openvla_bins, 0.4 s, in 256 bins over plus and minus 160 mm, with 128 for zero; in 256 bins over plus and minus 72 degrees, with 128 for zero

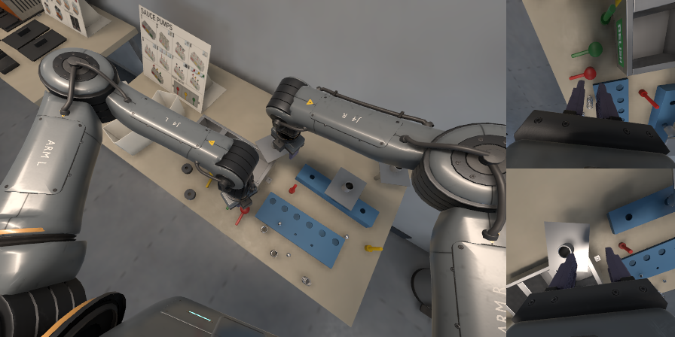R 115 -68 671, 13 26 96, 66 70 -28, 54. L -40 105 645, 0 36 93, 83 -52 20, 25. Base. Head 19 69. Camera 784, 0 -36 -93

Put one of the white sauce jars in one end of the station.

108 98 150 128 128 129 146 128 128 128 128 128 128 67 128 128 128 128 128
